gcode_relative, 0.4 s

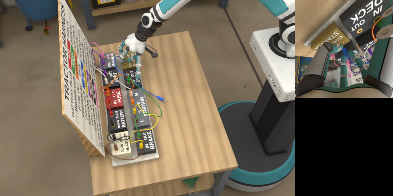R 712 -205 76, 53 0 -85, 85 0 53, 20, tips 0 -17 147, 113 -37 129, 11 15 147, -11 14 147, -113 -37 129. Base. Camera 731 747 1171, -6 -55 -84, -98 18 -5

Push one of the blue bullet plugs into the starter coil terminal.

G91 G1 X-0.1 Y1.3 Z-0.3 A0.0 B0.0 C0.0 S4.9
